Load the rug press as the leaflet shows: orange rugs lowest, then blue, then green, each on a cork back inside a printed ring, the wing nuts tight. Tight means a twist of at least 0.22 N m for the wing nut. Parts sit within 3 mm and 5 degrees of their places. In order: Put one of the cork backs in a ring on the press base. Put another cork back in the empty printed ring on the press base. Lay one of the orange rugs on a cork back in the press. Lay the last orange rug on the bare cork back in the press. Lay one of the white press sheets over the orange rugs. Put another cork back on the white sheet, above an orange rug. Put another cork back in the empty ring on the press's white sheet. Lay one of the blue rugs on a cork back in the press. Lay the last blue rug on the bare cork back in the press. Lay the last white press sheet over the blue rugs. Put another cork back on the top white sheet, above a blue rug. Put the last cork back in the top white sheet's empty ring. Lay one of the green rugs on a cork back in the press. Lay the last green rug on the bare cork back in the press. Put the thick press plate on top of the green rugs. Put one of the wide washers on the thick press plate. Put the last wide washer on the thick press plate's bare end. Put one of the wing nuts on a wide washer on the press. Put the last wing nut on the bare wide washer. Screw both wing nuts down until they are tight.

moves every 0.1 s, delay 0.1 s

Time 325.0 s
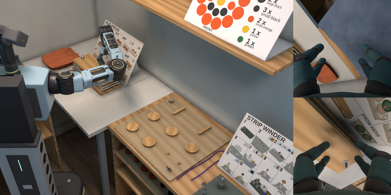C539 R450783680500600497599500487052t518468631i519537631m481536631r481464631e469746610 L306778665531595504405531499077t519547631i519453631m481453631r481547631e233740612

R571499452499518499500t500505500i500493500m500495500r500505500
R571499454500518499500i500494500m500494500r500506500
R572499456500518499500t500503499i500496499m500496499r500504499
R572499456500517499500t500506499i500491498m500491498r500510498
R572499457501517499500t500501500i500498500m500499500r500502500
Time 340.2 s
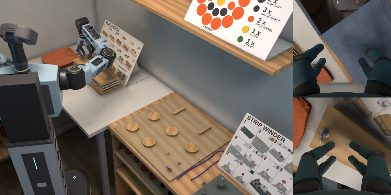C539 R415783706500600502594500466028t518478631i519522630m481521631r481478630e459750642 L308777644530595509406531487077t519547631i519453631m481453631r481548631e235740588

R568500451498512500500
R568500451498512500500m500501500 L500500496
R568500450498513500500
R569500450499513500500
R569499449499513500500
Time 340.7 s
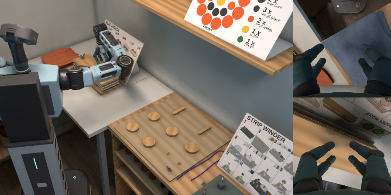C539 R442783687500600501587501451030t518477631i519523631m481523631r481477631e478748622 L308778640530595508406531487077t519547631i519453631m481453631r481548631e235740587

R569499451499513500500
R570499452498514500500
R572499457499515500500
R574499461499515500500
R576498469499514500500
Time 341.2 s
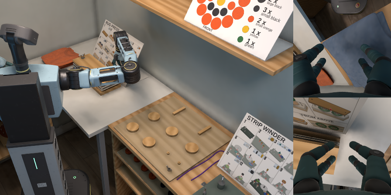C539 R475783665499600501574501433030t518477631i519523631m481523631r481477631e486735587 L308778640530595508406531487077t519547631i519453631m481453631r481548631e235740587

R578498476499512500500
R579497485500510499500
R576497492500510499500
R563497497500508498500
R547498500500507498500
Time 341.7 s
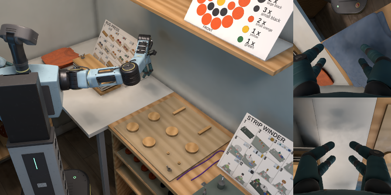C539 R509782657498600500561501421030t518477631i519523631m481523631r481477631e486733585 L308778640530595508406531487077t519547631i519453631m481453631r481548631e235741587

R527498501500504498500
hold
hold
hold
hold
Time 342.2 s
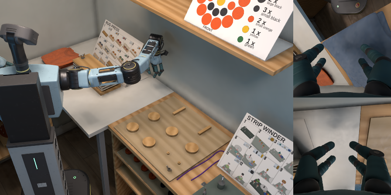C539 R518782658500600500558500418030t518477631i519523631m481523631r481477631e486734588 L308778640530595508406531487077t519547631i519453631m481453631r481547631e235740587

hold
hold
hold
R498499499
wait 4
B500501495
B500502485
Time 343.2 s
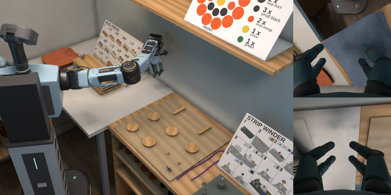C539 R518782658500600500558500418030t518477631i519523631m481523631r481477631e486734588 L309778640530595508406531487077t519547631i519453631m481453631r481548631e235740587

B501503473
B501504463
B501506454
B501507445
B502508436
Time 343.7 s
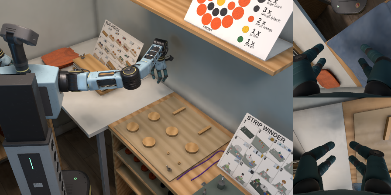C539 R527782637500600500547500412030t518477631i519523631m481523631r481477631e486734570 L317778647531595504405531499077t519547631i519453631m481453631r481548631e237740606

B502508430
B502509425
B502509421
B502510419
B502510419
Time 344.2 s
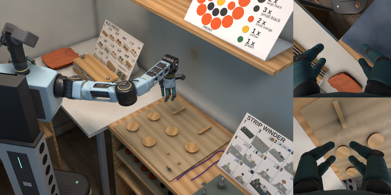C539 R536782591500600500521500402030t518477631i519523631m481523631r481477631e479734536 L337778656531595495408531525077t519547631i519453631m481453631r481548631e250740639

B502510419
B502509421
B502509426
B502508432
B502508438
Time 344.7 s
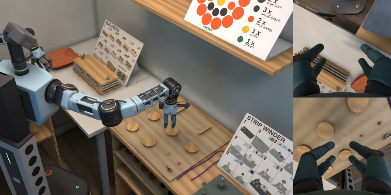C539 R533782541500600500493500400030t518477631i519523631m481523631r481477631e462734505 L359778660528595487419531550077t519547631i519453631m481453631r481548631e271740668

B501507446
B501505456
B501504466
B501503476
B500502487
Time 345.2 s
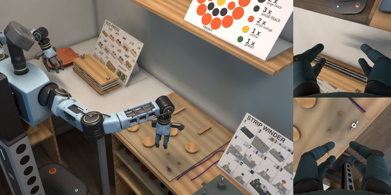C539 R524782513500600500476500403030t518477631i519523631m481523631r481477631e450734491 L373778660525595482428531563077t519547631i519453631m481453631r481547631e285740681

hold
hold
hold
hold
R503510495
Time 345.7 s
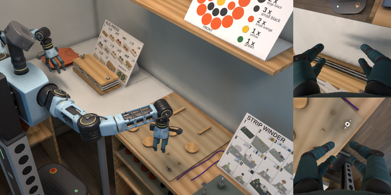C539 R523782511500600500475500403030t518477631i519523631m481523631r481477631e449734490 L374778660525595482429531564077t519547631i519453631m481453631r481547631e286740682

R508522489
R513537483
R515547481
R512547484
R507539489
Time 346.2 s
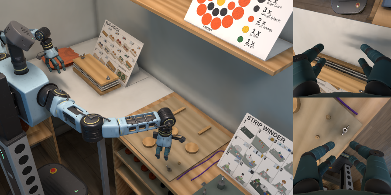C539 R527795506499600500475500403030t518477631i519523631m481523631r481477631e453737493 L374778660525595482429531564077t519547631i519453631m481453631r481548631e286740682

R502523495
hold
R499502500
hold
hold
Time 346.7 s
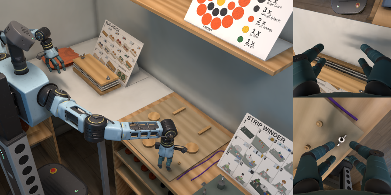C539 R529803504500600500475500403030t518477631i519523631m481523631r481477631e454738494 L374778660525595482429531564077t519547631i519453631m481453631r481548631e286740682

R499504501500503500500
R499509502500505500500
R499513502500505500500
R498515501
R498515500
